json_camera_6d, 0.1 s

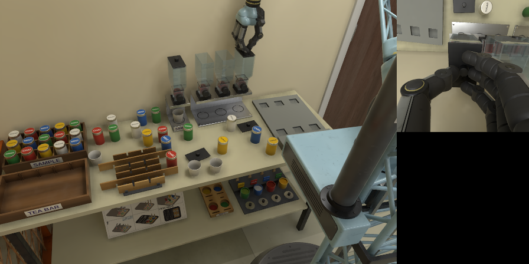R 210 -381 1349, -5 75 66, -95 16 -25, 13, tips 0 -18 176, 30 7 177, 0 19 178, -30 7 177. Base. Camera 962, 1 -75 -66
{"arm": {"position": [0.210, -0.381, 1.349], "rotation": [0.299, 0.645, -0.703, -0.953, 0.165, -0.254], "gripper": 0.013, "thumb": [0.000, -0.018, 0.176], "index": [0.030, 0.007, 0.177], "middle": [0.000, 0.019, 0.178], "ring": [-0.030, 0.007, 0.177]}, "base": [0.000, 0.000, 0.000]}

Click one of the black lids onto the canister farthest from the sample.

{"arm": {"position": [0.211, -0.378, 1.352], "rotation": [0.299, 0.645, -0.703, -0.953, 0.164, -0.255], "gripper": 0.000, "thumb": [0.000, -0.015, 0.175], "index": [0.030, 0.008, 0.177], "middle": [0.000, 0.013, 0.176], "ring": [-0.030, 0.007, 0.177]}, "base": [0.000, 0.000, 0.000]}
